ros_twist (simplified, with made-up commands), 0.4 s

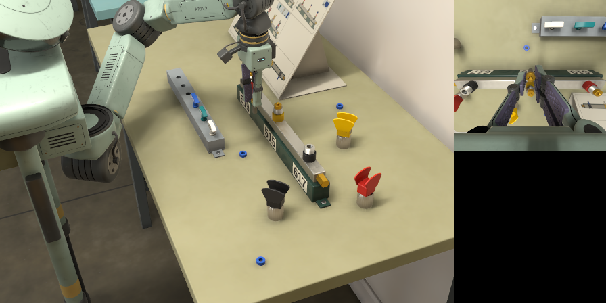R 627 -30 158, -1 1 -100, 1 100 1, 17. Base. Camera 170 -1153 921, 25 75 -61, 93 -35 -5

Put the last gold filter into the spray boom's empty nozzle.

twist: {linear: {x: 0.082, y: -0.241, z: 0.025}, angular: {x: 0.00, y: 0.00, z: 0.00}}
gripper: {position: 0.012}
cmd_vel: {linear: {x: 0.000, y: 0.000}, angular: {z: 0.000}}
